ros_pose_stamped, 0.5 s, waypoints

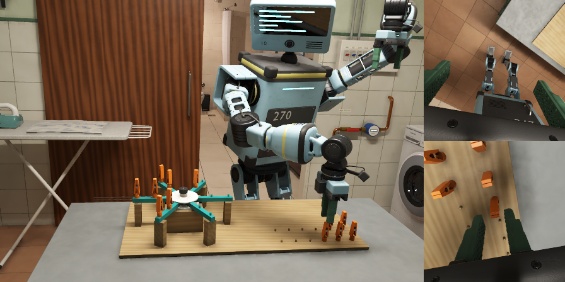R 607 -273 955, 0 0 -100, 93 -36 0, 27. L 404 154 1373, 0 0 -100, 0 -100 0, 110. Base. Camera 1293 -1052 1445, -84 47 -27, 47 88 4
right_pose: {position: {x: 0.6073, y: -0.2729, z: 0.9555}, orientation: {x: -0.826, y: -0.564, z: 0.000, w: 0.002}}
right_gripper: {position: 0.0267}
left_pose: {position: {x: 0.4040, y: 0.1539, z: 1.3732}, orientation: {x: 1.000, y: 0.001, z: 0.000, w: 0.001}}
left_gripper: {position: 0.1100}
base: {forward: 0.0000, left: 0.0000, turn_left: 0.000}

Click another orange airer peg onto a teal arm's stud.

right_pose: {position: {x: 0.6073, y: -0.2729, z: 0.9255}, orientation: {x: -0.825, y: -0.565, z: -0.002, w: 0.001}}
left_pose: {position: {x: 0.4035, y: 0.1540, z: 1.3734}, orientation: {x: 1.000, y: 0.001, z: 0.000, w: 0.001}}
base: {forward: -0.0001, left: 0.0000, turn_left: 0.000}
